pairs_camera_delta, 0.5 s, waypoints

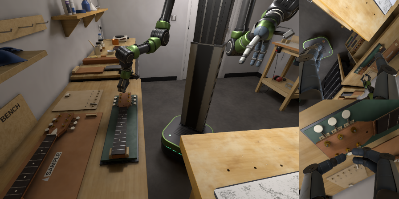R -164 -49 909, -22 91 35, -21 30 -93, 12, tips 0 -15 129, 12 14 130, -12 14 131. L 401 -152 588, -22 89 40, -78 8 -62, 126, tips 0 75 145, 12 -74 147, -12 -74 147. Base. Camera 557, -2 -83 -56

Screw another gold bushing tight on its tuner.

R: position x=+11 y=+8 z=-12 rotation rx=+20.9 ry=-43.1 rz=-42.4 thumb thumb_x=+0 thumb_y=+0 thumb_z=+0 index index_x=+0 index_y=+0 index_z=+0 middle middle_x=+0 middle_y=+0 middle_z=+0 | L: position x=+0 y=+0 z=+0 rotation rx=+0.0 ry=+0.0 rz=+0.0 | base forward=+0 left=+0 turn_left=+0.0
